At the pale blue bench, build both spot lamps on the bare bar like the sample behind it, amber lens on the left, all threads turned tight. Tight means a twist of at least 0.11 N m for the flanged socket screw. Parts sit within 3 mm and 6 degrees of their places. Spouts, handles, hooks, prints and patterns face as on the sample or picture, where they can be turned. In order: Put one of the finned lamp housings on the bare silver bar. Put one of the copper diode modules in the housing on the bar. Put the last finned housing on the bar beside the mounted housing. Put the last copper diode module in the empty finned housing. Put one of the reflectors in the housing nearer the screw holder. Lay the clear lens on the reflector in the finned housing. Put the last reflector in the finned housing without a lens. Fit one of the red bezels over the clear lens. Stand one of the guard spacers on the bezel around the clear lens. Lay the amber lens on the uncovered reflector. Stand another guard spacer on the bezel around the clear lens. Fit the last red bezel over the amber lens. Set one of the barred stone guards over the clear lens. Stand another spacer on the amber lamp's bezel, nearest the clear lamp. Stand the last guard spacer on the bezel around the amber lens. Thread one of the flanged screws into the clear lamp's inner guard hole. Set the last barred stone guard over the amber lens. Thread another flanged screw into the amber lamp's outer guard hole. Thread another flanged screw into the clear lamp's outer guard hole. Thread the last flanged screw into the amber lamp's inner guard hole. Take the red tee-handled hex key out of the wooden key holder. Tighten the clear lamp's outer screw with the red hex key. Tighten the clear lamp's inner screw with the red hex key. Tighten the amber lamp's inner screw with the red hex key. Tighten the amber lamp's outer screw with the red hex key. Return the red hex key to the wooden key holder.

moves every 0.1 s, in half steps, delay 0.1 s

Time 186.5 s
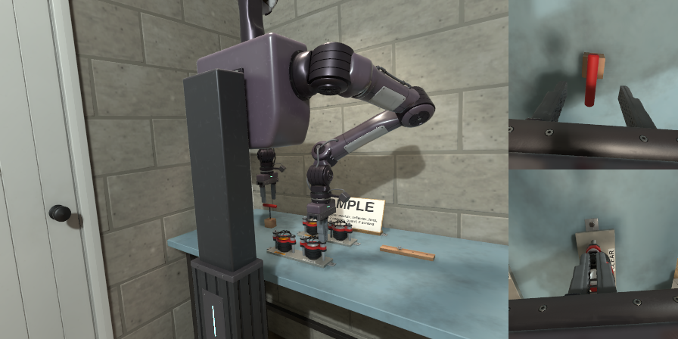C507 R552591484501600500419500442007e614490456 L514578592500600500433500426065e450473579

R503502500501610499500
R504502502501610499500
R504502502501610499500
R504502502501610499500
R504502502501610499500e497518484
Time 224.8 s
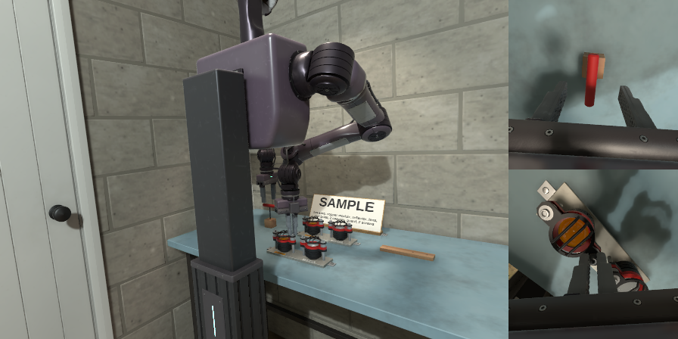C507 R529591505500600499593501536020e594495481 L514579592500600500433500426065e450473579

R499498496500390500500
R499498496500390500500
R499498496500390500500e489460526
R499498496501390501500
R500498497499392501500
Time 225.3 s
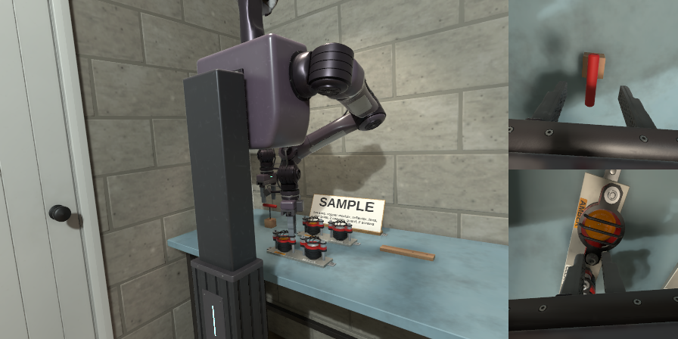C507 R529591505501600499516500599020e591485488 L514578592500600500433500425065e450473579

R501500499499392501500e480458526
R500500500501390501500
R500498497501390501500e492480510
R499498496500390500500e501502499
R500498497500392500500e500508497
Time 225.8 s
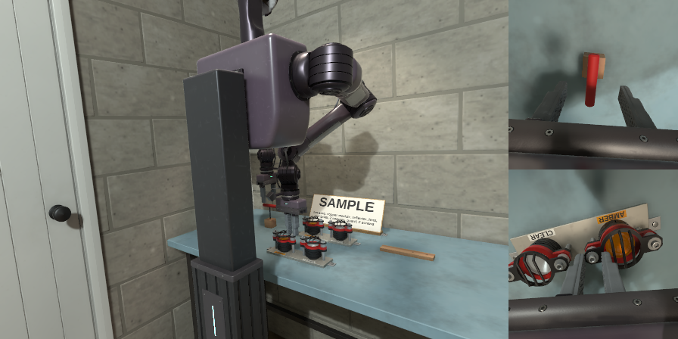C507 R529591505500600499423501563020e588478493 L513579592500600500433500426065e450473579

R500498497500392500500e499498501
R500500497500390500500e499498501
R500500497500390500500e501502499
R500500497500390500500e501502499
R500498497499390501500e506500497
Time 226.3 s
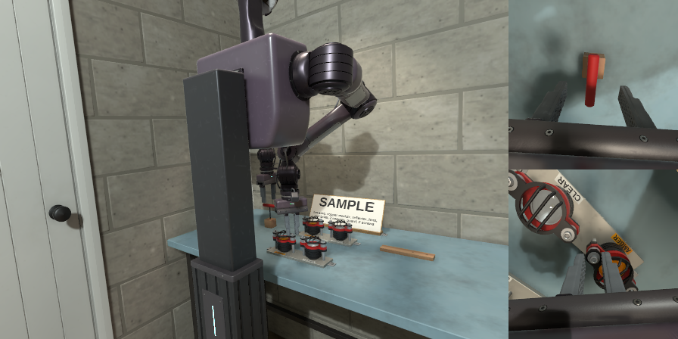C507 R529591505501600500406501466020e587478493 L514579592500600500433500426065e450473579

R500498497499390501500e500498500
R500498497501390501500e500496500
R500500497501390501500e501500499
R500500497500392500500e503504497
R499498499500392500500e499498501
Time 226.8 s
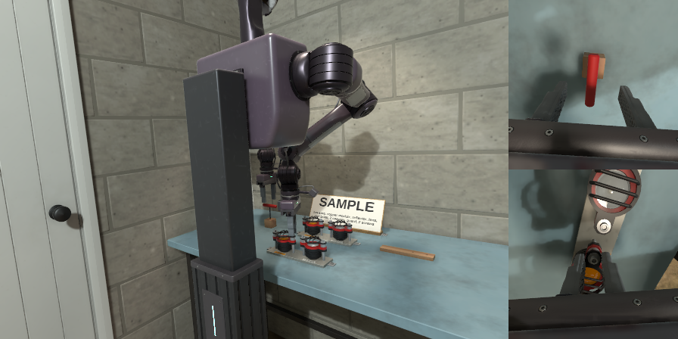C507 R529591505500600500483500402020e588478492 L514579592500600500433500426065e450473579

R500498497500390500500e497494503
R500500497500390500500
R500500497500398500500
R500498497499436501500
hold
